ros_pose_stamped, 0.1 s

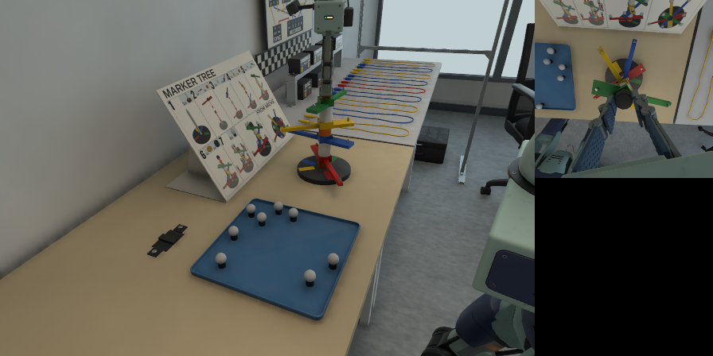R 509 -228 239, 0 0 -100, 49 -87 0, 31. Base. Camera 97 516 491, 54 -66 -51, -79 -61 -5
pose: {position: {x: 0.5091, y: -0.2278, z: 0.2392}, orientation: {x: -0.968, y: -0.253, z: -0.002, w: 0.000}}
gripper: {position: 0.0306}
base: {forward: 0.0000, left: 0.0000, turn_left: 0.000}

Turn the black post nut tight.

pose: {position: {x: 0.5092, y: -0.2276, z: 0.2394}, orientation: {x: -1.000, y: -0.024, z: -0.002, w: 0.000}}
gripper: {position: 0.0188}
base: {forward: -0.0002, left: 0.0001, turn_left: 0.000}
